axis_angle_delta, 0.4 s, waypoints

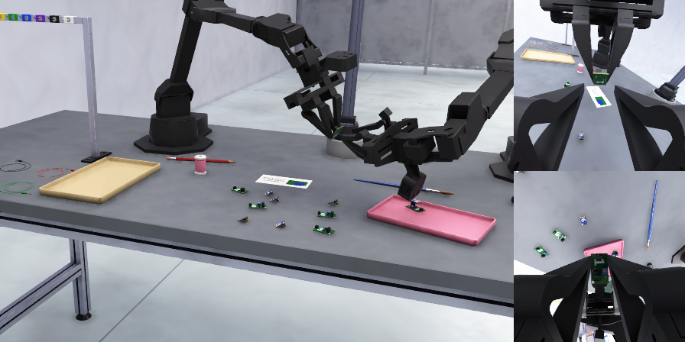R 387 -2 153, 4 46 -89, -86 47 21, 19. L 410 38 149, -53 -83 -14, -84 50 20, 36. Camera 1492 97 413, -93 -21 -30, -23 97 2

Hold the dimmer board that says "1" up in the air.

right gripper: 1.0
left position: -1.0 -1.7 0.3; rotation: 0.39 0.06 -0.92 1.1
